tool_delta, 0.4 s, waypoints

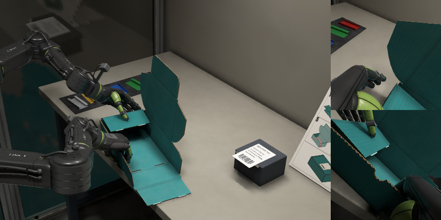R -143 944 1285, 14 99 10, 81 -17 56, 0, tips 17 40 124, 22 53 124, 5 50 124, -12 48 121, -27 51 109. L -114 883 1488, 66 65 -36, -32 -19 -93, 94, tips 16 7 123, 21 -103 125, 4 -103 125, -13 -103 122, -28 -102 104. Base. Camera 960, 0 50 86, 100 -1 0

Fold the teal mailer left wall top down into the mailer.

R500497510497500500501t502532484i498487494m500492496r501497498l500500500 L496510498517488491478t499480503i500509502m500505500r500506500l500504502 B500500500
